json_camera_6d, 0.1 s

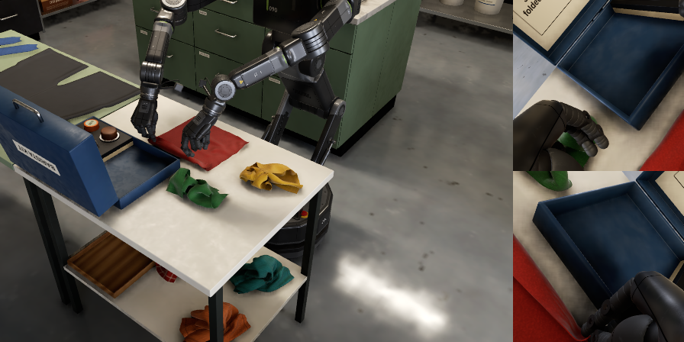R -362 -117 1784, 1 70 71, -28 69 -67, 0, tips 14 48 123, 24 51 126, 5 37 120, -10 44 55, -22 42 51. L -188 -70 1643, 4 76 65, 83 -39 40, 36, tips 15 -21 124, 24 -72 125, 6 -72 125, -10 -40 66, -21 -40 59. Base. Camera 1044, 3 -79 -61
{"right": {"position": [-0.362, -0.117, 1.784], "rotation": [0.961, 0.188, -0.202, -0.276, 0.686, -0.674], "gripper": 0.000, "thumb": [0.014, 0.048, 0.123], "index": [0.024, 0.051, 0.126], "middle": [0.005, 0.037, 0.120], "ring": [-0.010, 0.044, 0.055], "little": [-0.022, 0.042, 0.051]}, "left": {"position": [-0.188, -0.070, 1.643], "rotation": [-0.556, -0.523, 0.646, 0.830, -0.386, 0.403], "gripper": 0.036, "thumb": [0.015, -0.021, 0.124], "index": [0.024, -0.072, 0.125], "middle": [0.006, -0.072, 0.125], "ring": [-0.010, -0.040, 0.066], "little": [-0.021, -0.040, 0.059]}, "base": [0.000, 0.000, 0.000]}

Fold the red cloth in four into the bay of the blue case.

{"right": {"position": [-0.362, -0.117, 1.784], "rotation": [0.961, 0.188, -0.202, -0.276, 0.685, -0.674], "gripper": 0.000, "thumb": [0.017, 0.063, 0.116], "index": [0.020, 0.038, 0.121], "middle": [0.005, 0.039, 0.121], "ring": [-0.010, 0.044, 0.055], "little": [-0.021, 0.042, 0.051]}, "left": {"position": [-0.186, -0.067, 1.647], "rotation": [-0.578, -0.510, 0.637, 0.815, -0.392, 0.426], "gripper": 0.050, "thumb": [0.015, -0.012, 0.124], "index": [0.024, -0.081, 0.125], "middle": [0.006, -0.081, 0.125], "ring": [-0.010, -0.040, 0.065], "little": [-0.021, -0.040, 0.059]}, "base": [0.000, 0.000, 0.000]}
